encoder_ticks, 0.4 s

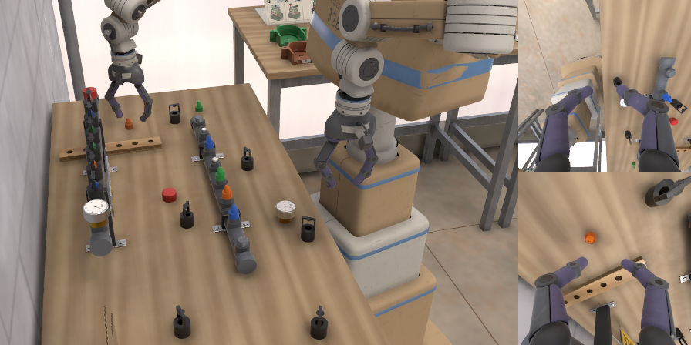R joints 93 24 -126 49 -64 25 -15, 500 -367 59, -1 1 -100, -71 71 1, 50, tips 0 -34 146, 0 33 146. L joints 121 43 -115 136 -72 12 -13, 289 271 180, 1 0 -100, 97 -24 1, 35, tips 0 26 146, 0 -26 147. Torso joints 569. Base. Camera 887 1036 840, -40 -73 -56, -88 47 1
3108,2321,614,2600,1322,2329,1873,50,0,-34,146,0,33,146,3424,2533,740,3595,1229,2186,1898,35,0,26,146,0,-26,147,569,0,0,2048

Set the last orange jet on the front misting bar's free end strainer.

3096,2332,584,2536,1331,2367,1497,50,0,-34,146,0,33,146,3425,2533,740,3595,1228,2187,1897,35,0,27,146,0,-26,146,569,0,0,2048
